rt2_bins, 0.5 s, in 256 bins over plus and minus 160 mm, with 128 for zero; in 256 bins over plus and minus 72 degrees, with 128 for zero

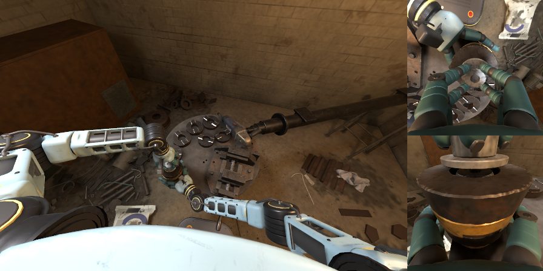R 361 209 783, 59 77 -26, 79 -61 0, 112, tips 18 -66 131, 19 66 131, -19 66 131, -19 -66 131. L 361 210 887, 1 0 -100, -19 98 0, 14, tips 20 15 130, 19 -15 131, -19 -16 130, -19 15 130. Base. Head 9 54. Camera 125 13 1472, 58 9 -81, 15 -99 0

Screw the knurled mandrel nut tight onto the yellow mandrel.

0 128 128 128 128 128 128 13 128 132 128 128 125 129 128 125 129 128 132 128 129 128 127 128 128 78 254 127 129 129 128 128 128 128 128 128 128 128 129 128 128 128 128 128
